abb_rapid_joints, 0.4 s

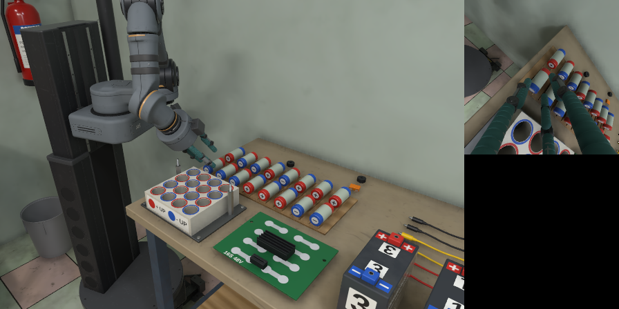R joints -19 83 32 132 19 62 -92, 396 -15 60, 21 62 -75, 25 71 66, 47. Torso joints 752. Base. Camera 816 -867 563, -33 82 -46, 93 37 0
MoveAbsJ [-19.2,82.8,32.4,132.0,19.1,62.0,-92.5], vmax, fine, tool0;
g_MoveTo 46.8;
Set_torso [752.1];
Set_base [0.0,0.0,0.0];

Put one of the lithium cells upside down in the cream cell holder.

MoveAbsJ [-21.1,84.0,37.3,131.8,23.4,57.2,-94.6], vmax, fine, tool0;
Set_base [-0.1,-0.2,0.0];
